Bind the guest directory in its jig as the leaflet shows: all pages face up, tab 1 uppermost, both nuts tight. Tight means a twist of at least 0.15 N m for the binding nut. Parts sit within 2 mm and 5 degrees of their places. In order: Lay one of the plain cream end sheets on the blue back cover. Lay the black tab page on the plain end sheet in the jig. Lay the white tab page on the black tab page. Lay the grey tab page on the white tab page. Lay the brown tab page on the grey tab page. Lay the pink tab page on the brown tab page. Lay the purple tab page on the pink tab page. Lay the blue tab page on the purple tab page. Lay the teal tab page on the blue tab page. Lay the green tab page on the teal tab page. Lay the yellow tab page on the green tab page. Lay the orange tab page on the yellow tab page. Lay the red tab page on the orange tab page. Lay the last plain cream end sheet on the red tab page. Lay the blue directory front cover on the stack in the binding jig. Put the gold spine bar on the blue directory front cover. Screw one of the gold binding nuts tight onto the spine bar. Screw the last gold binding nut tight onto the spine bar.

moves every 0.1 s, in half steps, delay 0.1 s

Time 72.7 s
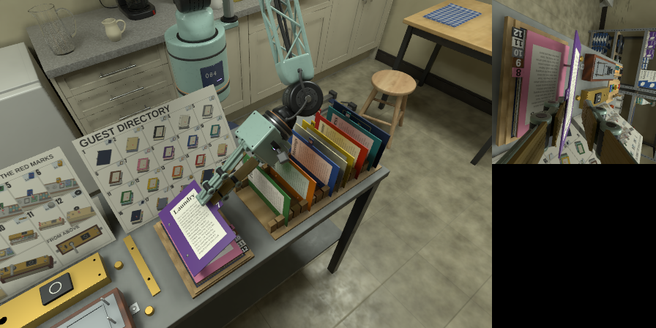C548 R471654361430553452456415470030e496521472

R500502500
R500508500504500495500
R500514500508500488500
R499516502510500485500
R502518501510500485500
R501520498511500483500
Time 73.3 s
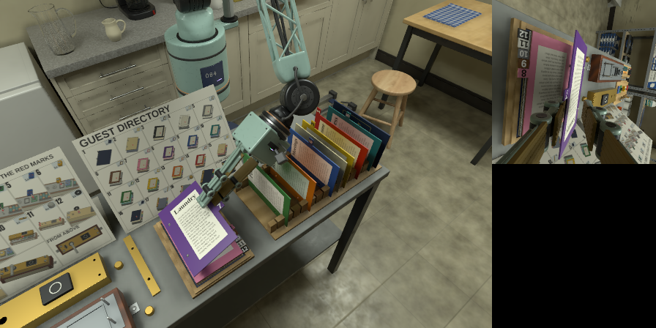C548 R471656361433559455451419466030e494520472

R498520499510500482500
R497522500512500479500
R498526499515498479500
R497524497515498479500
R497524497514500478500
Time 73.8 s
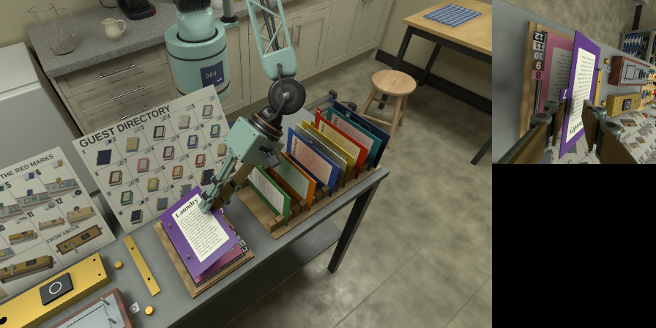C548 R471663361443573462440432459030e487518471

R498522499512500479500
R497524500512500479500
R500524500511500481500
R502522501509500484500
R506520505510500485500
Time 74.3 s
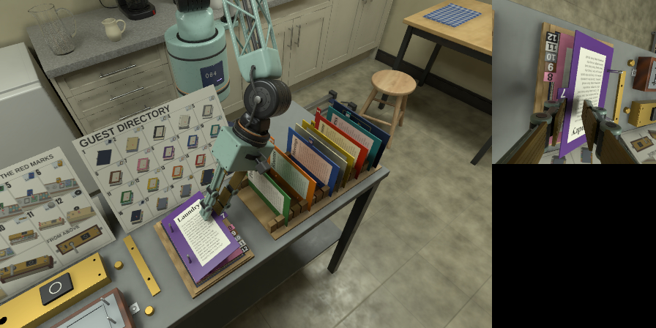C548 R470669361457585471429448452030e479518468

R511516509510500485500
R515508510509500486500
R517502511508500488500
R510500506505498491500
hold
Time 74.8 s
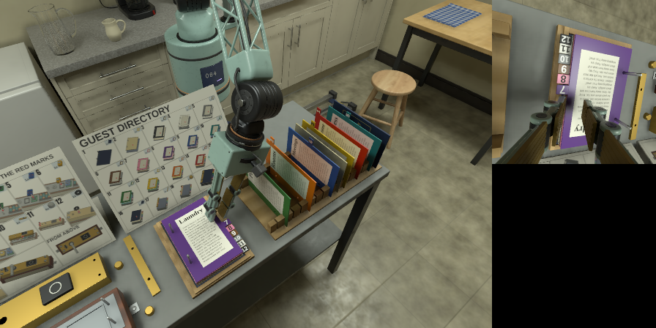C548 R474673363467592478424460448030e476518467

R500502500
hold
R502496501501502498500
R502478501504502493500
R505458504509500486480
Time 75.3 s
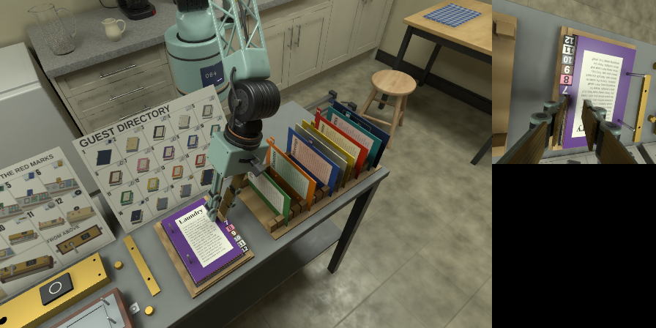C548 R474673363469593479423462448030e475517467

R512432513514500480500
R522418524517500477500
R531410537518500476500
R542412546517500477500
R551416554515500479500
